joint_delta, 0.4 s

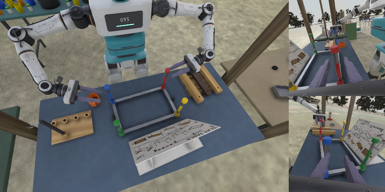R joints 68 80 -91 99 164 -52 -103, 442 -227 176, 22 91 -34, 97 -24 0, 46. L joints 24 84 -50 100 164 -64 -110, 372 240 178, 9 -96 -25, -100 -10 1, 46. Torso joints 385. Base. Camera 880 -90 854, -48 15 -86, 25 97 3

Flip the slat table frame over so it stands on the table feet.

R255403759367498316446500 L499498499498499500498500 T502 B500500500
